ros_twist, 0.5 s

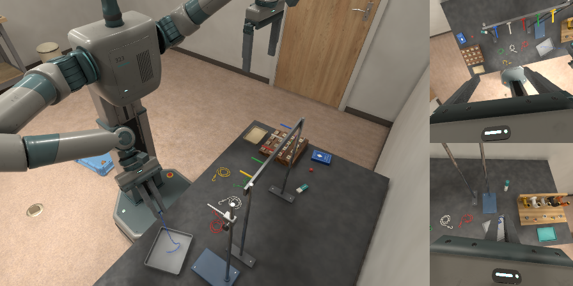R 573 -289 303, 57 -6 -82, -10 -99 0, 15. L 575 182 636, 0 0 -100, 0 -100 0, 128. Camera 1006 -510 1053, -48 53 -70, 74 67 0

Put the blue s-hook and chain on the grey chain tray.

right_twist: {linear: {x: 0.000, y: 0.001, z: -0.150}, angular: {x: 0.01, y: 0.25, z: 0.00}}
right_gripper: {position: 0.010}
left_twist: {linear: {x: 0.000, y: 0.000, z: 0.000}, angular: {x: 0.00, y: 0.00, z: 0.00}}
left_gripper: {position: 0.128}
